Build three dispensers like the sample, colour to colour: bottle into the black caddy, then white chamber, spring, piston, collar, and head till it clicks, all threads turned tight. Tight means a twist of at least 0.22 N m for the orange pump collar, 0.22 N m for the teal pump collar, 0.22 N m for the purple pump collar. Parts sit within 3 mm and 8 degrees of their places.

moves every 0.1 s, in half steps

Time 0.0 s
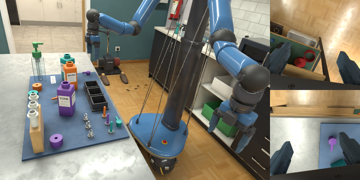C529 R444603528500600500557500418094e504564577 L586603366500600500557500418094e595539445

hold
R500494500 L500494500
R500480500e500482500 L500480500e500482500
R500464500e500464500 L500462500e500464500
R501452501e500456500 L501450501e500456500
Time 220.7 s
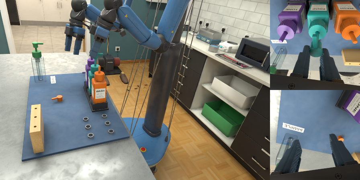C529 R425585484485597479582500442058e478557557 L459572448467594494519500402023e538560484

hold
hold
hold
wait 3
L500502500
L503506500499500501500
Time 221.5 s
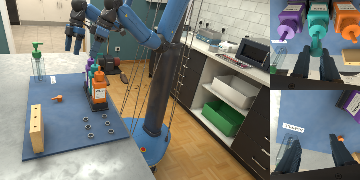C529 R426585484485597479582500442058e478557557 L459572449467594494519500402023e538560484

L503508500
L500508500
L500510500
L500508500
hold
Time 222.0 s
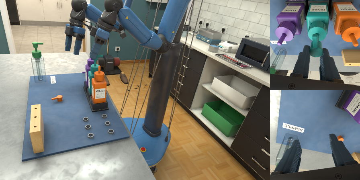C529 R426585484485597479582500442058e478557557 L459574448466594493519500402023e539560485

hold
L500508500
L500514500
L501520501
L501524501
L500528500
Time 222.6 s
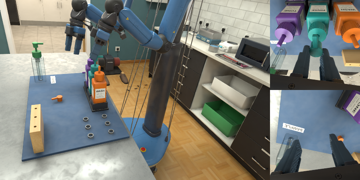C529 R426585484485597478582500442058e478557557 L459575449465593493519499402023e540560486

L501534499
hold
L499526499
hold
hold
L499514499
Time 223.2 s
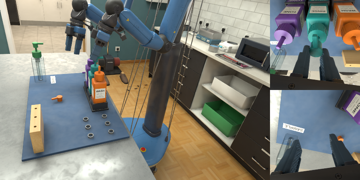C529 R426585484485596478582500442058e478557557 L460576449465593492519499402023e541561486

L499504499502500496519
L499502499
hold
hold
hold
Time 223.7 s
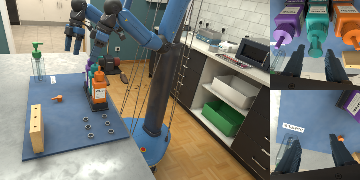C529 R425585484485597479582500442058e477557557 L459576448467594493519499402042e540561486

L501498501
hold
hold
hold
hold
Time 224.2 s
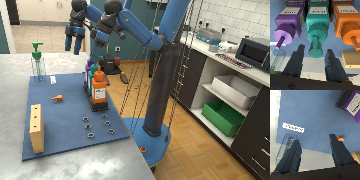C529 R426585484485597479582500442058e478557557 L459576449467594493519499402042e540560486

R499500479500502500490 L500478500500498503500
R498498452 L504458499498494504500
R496498421500502500500 L519448485497484506500
R492498397500504500500 L537452470496472510500
R491496384500504500500 L563466450493462513500
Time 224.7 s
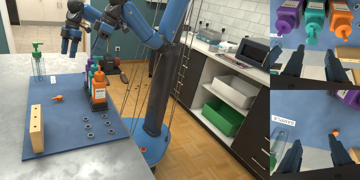C529 R424585468485597479580500440048e473551545 L463566446463592487531499405042e540560485

R493496382500504500500 L586484440493458513500
R495494385500506500500 L596500436491456514500
R495494391 L598512434491456514500
R493494412499504501500 L595516437493456513500
R494496439 L589518440491458511500
